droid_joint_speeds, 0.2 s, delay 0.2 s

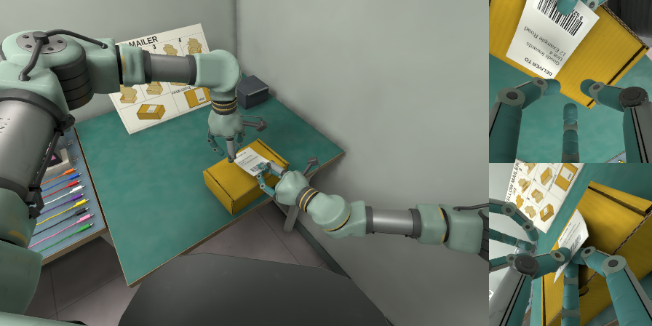R joints 59 36 -102 110 -26 -40 -69, 526 10 892, 67 70 -24, -17 -17 -97, 0, tips 0 -8 147, 6 4 146, -5 4 146. L joints 96 23 -109 85 125 -88 107, 542 108 933, -4 -2 -100, -93 -36 4, 28, tips 0 22 146, 19 -11 147, -19 -11 147. Torso joints 392. Base. Head 7 50. Camera 104 8 1422, 64 8 -77, 13 -99 0

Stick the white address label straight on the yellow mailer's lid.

[0.00, 0.00, 0.00, -0.01, -0.01, 0.01, 0.00, 1.00, 0.000, 0.000, 0.000, 0.000, 0.000, 0.000, 0.000, 0.000, 0.000, -0.11, -0.13, -0.04, -0.26, 0.00, 0.08, 0.19, 0.80, 0.000, 0.000, 0.000, 0.000, 0.000, 0.000, 0.000, 0.000, 0.000, 0.000, 0.000, 0.000, 0.00, 0.00, 0.00]
